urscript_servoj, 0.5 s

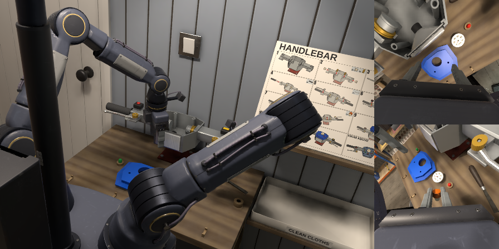R joints 42 39 32 105 5 41 -74, 460 -186 141, 10 66 -74, 82 -48 -32, 20. L joints -24 45 4 91 -29 53 1, 486 15 172, 7 0 -100, -70 -71 -5, 78. Torso joints 561. Base. Camera -473 -458 850, 81 31 -50, 40 -91 9
servoj([0.7309, 0.6764, 0.5519, 1.8264, 0.0848, 0.7228, -1.2916]) # right
rq_move(208) # right
servoj([-0.4121, 0.7825, 0.0709, 1.5933, -0.4998, 0.9218, 0.0122]) # left
rq_move(74) # left
set_torso([0.561])
set_base([0.000, 0.000, 0.0000])

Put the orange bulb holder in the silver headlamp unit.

servoj([0.0290, 0.6833, 0.1882, 1.5638, -0.1183, 0.8845, -0.3917]) # right
rq_move(255) # right
servoj([-0.2991, 0.8129, 0.1494, 1.8635, -0.6856, 0.7274, -0.4188]) # left
rq_move(69) # left
set_base([0.000, 0.000, -0.0002])
